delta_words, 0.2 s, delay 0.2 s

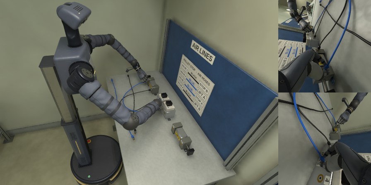R 197 942 915, 49 86 16, -30 0 95, 4, tips 16 34 124, 15 61 126, 7 45 63, -10 43 56, -22 42 51. L 90 942 1290, 53 84 13, -24 0 97, 4, tips 17 -33 124, 16 -60 125, 7 -45 62, -10 -43 56, -22 -42 51. Base. Camera 1854, 2 64 76, 100 -3 0

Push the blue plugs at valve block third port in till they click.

R left 7 down 3 near 2 cw 1 tipright 2 open 4t500497500i500502499m500500500r500500500l501499501 L left 7 down 2 near 2 ccw 1 tipright 2 open 3t498502501i500499500m500501505r500502505l500502504 B500500500
